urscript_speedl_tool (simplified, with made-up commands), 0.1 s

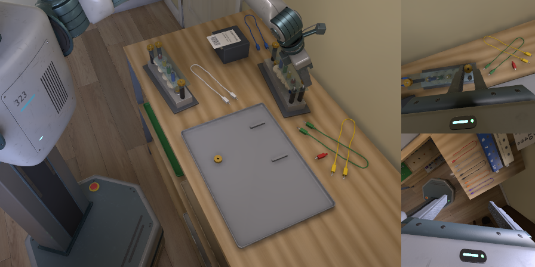R -312 561 39, 0 100 0, -26 0 -97, 128. L 324 866 856, 41 91 10, 23 0 -97, 24. Base. Camera 1789, -2 80 59, 100 2 0

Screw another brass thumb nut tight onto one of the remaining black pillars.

right: speedl(in_tool([0.000, 0.000, 0.000, 0.00, 0.00, 0.00]), a=5)
right: rq_move(0)
left: speedl(in_tool([0.000, 0.000, 0.000, 0.00, 0.00, 0.00]), a=5)
left: rq_move(255)
set_base([0.000, 0.000, 0.00])
